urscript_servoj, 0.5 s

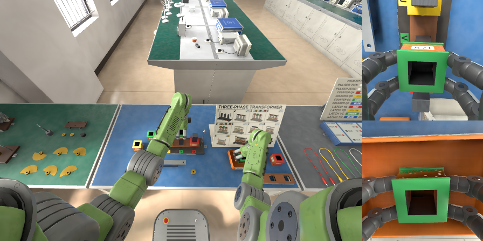R joints 28 1 25 66 143 112 24, 450 -392 841, -1 -1 -100, -3 100 -1, 45, tips 18 -32 133, 18 30 130, -18 30 131, -18 -31 131. L joints -23 12 51 40 133 130 -24, 546 -3 993, -1 0 -100, 100 -1 -1, 45, tips 18 30 146, 18 -31 146, -18 -31 146, -18 30 146. Torso joints 836. Base. Head 0 52. Camera 109 -2 1676, 61 0 -79, 0 -100 0
servoj([0.4803, 0.0217, 0.4336, 1.1497, 2.4936, 1.9597, 0.4224]) # right
rq_move(164) # right
set_thumb([0.018, -0.032, 0.133]) # right
set_index([0.018, 0.030, 0.130]) # right
set_middle([-0.018, 0.030, 0.131]) # right
set_ring([-0.018, -0.031, 0.131]) # right
servoj([-0.4049, 0.2075, 0.8912, 0.6965, 2.3294, 2.2612, -0.4150]) # left
rq_move(164) # left
set_thumb([0.018, 0.030, 0.146]) # left
set_index([0.018, -0.031, 0.146]) # left
set_middle([-0.018, -0.031, 0.146]) # left
set_ring([-0.018, 0.030, 0.146]) # left
set_torso([0.836])
set_base([0.000, 0.000, 0.0000])
set_head([-0.0003, 0.9090])

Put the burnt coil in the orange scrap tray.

servoj([0.4814, 0.0100, 0.4528, 1.1628, 2.4790, 1.9899, 0.4050]) # right
rq_move(131) # right
set_thumb([0.018, -0.041, 0.144]) # right
set_index([0.018, 0.040, 0.142]) # right
set_middle([-0.018, 0.041, 0.142]) # right
set_ring([-0.018, -0.042, 0.143]) # right
servoj([-0.4051, 0.2069, 0.8936, 0.6966, 2.3281, 2.2637, -0.4161]) # left
rq_move(194) # left
set_thumb([0.018, 0.009, 0.139]) # left
set_index([0.018, -0.001, 0.136]) # left
set_middle([-0.018, -0.001, 0.136]) # left
set_ring([-0.018, 0.001, 0.137]) # left
set_base([0.000, 0.000, -0.0001])
